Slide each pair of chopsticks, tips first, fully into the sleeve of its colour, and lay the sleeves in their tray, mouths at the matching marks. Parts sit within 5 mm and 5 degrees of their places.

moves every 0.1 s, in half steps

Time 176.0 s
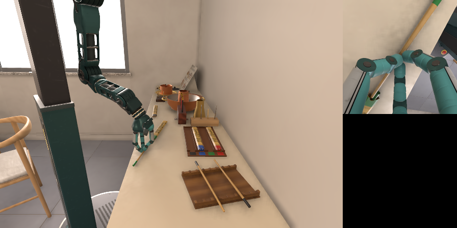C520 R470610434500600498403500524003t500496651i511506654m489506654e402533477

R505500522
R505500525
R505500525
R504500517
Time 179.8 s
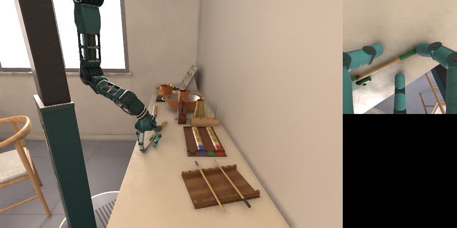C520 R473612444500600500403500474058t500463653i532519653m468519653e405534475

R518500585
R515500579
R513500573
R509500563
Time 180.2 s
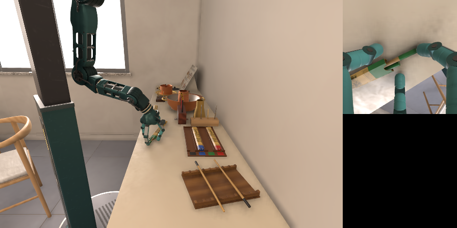C520 R476612460500600500404500474058t500463653i532519653m468519653e398533471

R509498550
R510498542
R510498536
R509500532
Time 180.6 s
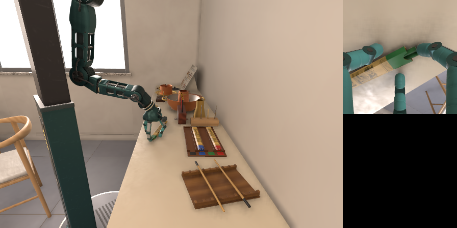C520 R478611469500600500403500474058t500463653i532519653m468519653e398533467

R508500528
R505502525
R504502520
R502500511
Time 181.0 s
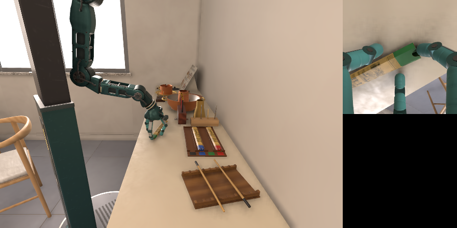C520 R479612474500600500403500474058t500463653i532519653m468519653e399533465

hold
R498494494
R495488485
R496480483
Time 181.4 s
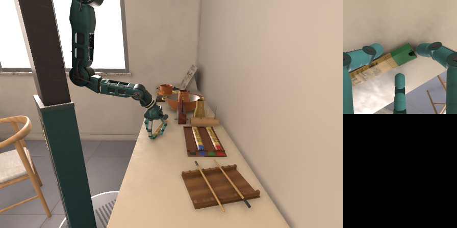C520 R478610472500600500403500474058t500463653i532519653m468519653e398533465

R495478485
R498484491
hold
hold
hold
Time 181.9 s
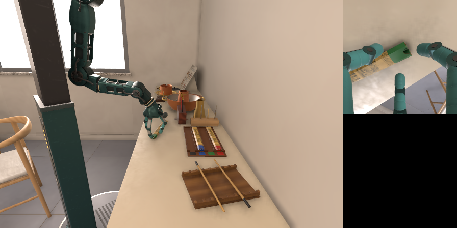C520 R478607470500600500403500474058t500463653i532519653m468519653e397533466

R501494507500488500500
R503488513500478500500
R505484515500476500500
R503486513500478500500
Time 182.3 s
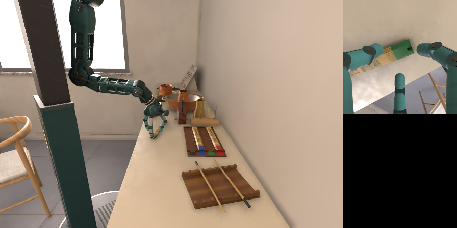C520 R478605472500600500407500463058t500463653i532519653m468519653e397533466

R502492509500486500500
hold
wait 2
Rt500497501i502501501m498501501
Rt500486503i512507503m488507503
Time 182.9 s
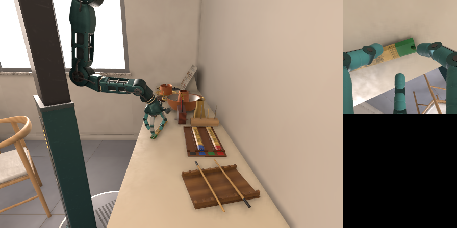C520 R479604474500600500410500457059t500462653i533519653m467519653e398533466

Rt500474503i526515503m474515503
Rt500464500i534520499m466520499
Rt500467497i528516497m472516497
Rt500481496
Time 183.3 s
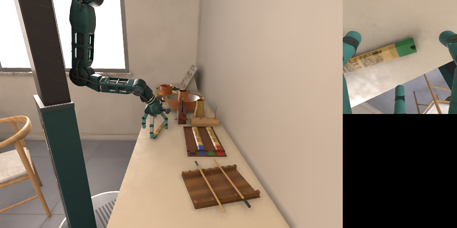C520 R479604474500600500410500457136t500424655i566538655m434538655e398533466

Rt500492498i507504498
hold
hold
hold
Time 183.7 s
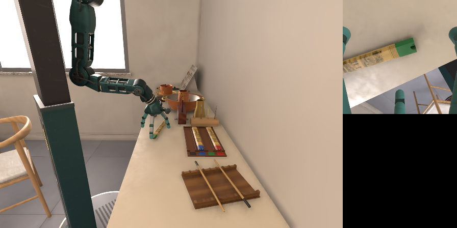C520 R479604474500600500410500457148t500416653i573542653m428542653e398533466

R500498506500490500500t500509500i495497500m504498500
R502498511500480500500t500512500i490494500m509495500
R503496516500474500500t500511499i491495499m509495499
R503496519500472500500t500508499i491495499m508495499
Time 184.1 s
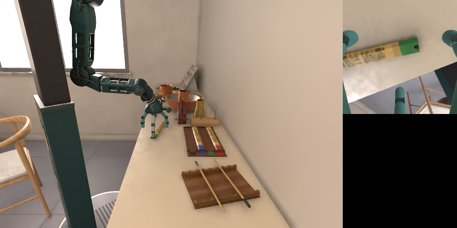C520 R479604475500600500415500447130t500427653i564537653m436537653e399533466

R504496520500466500500t500505500i491495500m509495500
R505496522500462500500t500504500i490494500m510494500
R505494525500458500500t500505500i490494500m510494500
R504494526501458502500t500507500i490494500m510494500
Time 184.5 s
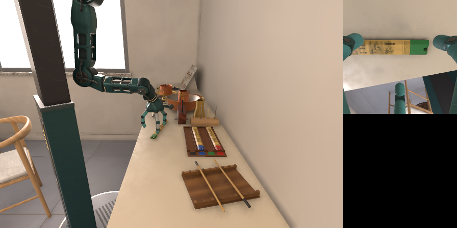C520 R480603480501600500433500426108t500434653i552530653m448530653e403534466

R505496525501458502500t500508500i490494500m510494500
R505498525500458500500t500508500i490494500m510494500
R504498526500458500500t500508500i490494496m510494497
R504498526500458500500t500508500i490494491m510494491
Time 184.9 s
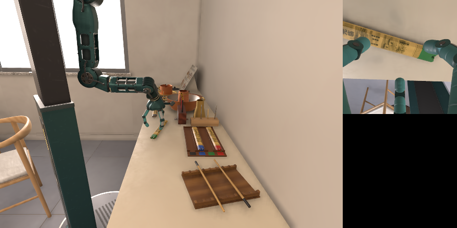C520 R481602485500600500458500409082t500444653i540523652m460523652e408534466

R505498525501458502500t500508500i493496493m509495490
R505500525501458502500t500511497i496497493
R505500525500460500500t500512492i497498494m503498494
R504500526500460500500t500511489
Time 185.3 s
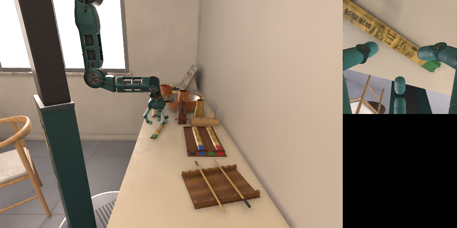C520 R482602491500600500487500401059t500458649i531518642m469518641e414535466

R504500526500460500500t500505494m501500498
R504502523501460502500t500504495
R503506519501466502500t500502502i496498499m504498499
R504508517500472500500t500499501i499500500m499500500
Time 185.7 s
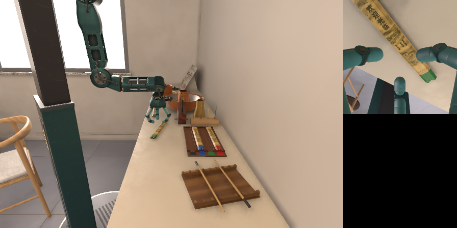C520 R482603495500600500515500401051t500465642i529517639m471517639e421535467

R503514513500478500500t500501499m499500500
R502516509500484500500t500501496i502501500
hold
R500504503500498500500
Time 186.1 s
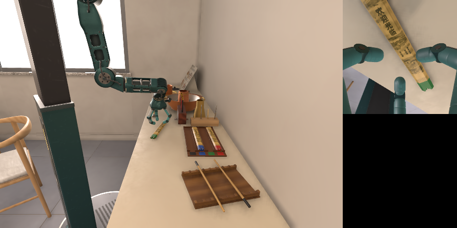C520 R483605497500600500527500404052t500466640i530517639m471517639e424534468

R500500500
hold
R500502500
R499520498
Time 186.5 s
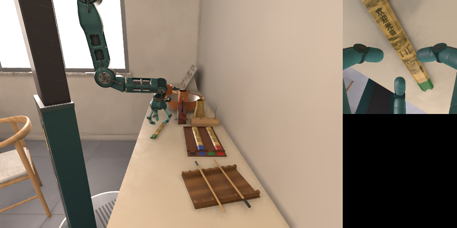C520 R483606498500600500527500404052t500466639i530517639m471517639e424534468

R500534497
R500536497500502500500
R502530499
R500524500
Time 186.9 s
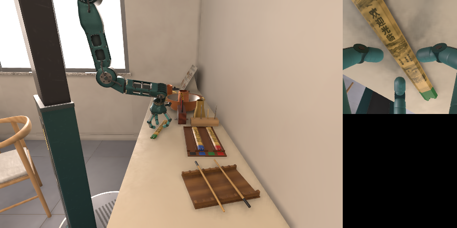C520 R483612497500600500526500404052t500466639i530517639m471517639e426534468

R500520500
R500512500
hold
R500500500
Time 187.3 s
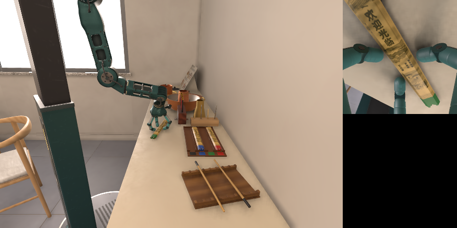C520 R483615497500600500526500403052t500466639i530517639m471517639e427534468

hold
Rt500502497i497498497m502499497
R500504500t500508497i492496497m507496497
R500508500t500501500i499499500m501499500
Rt500502499i497498498m503498498
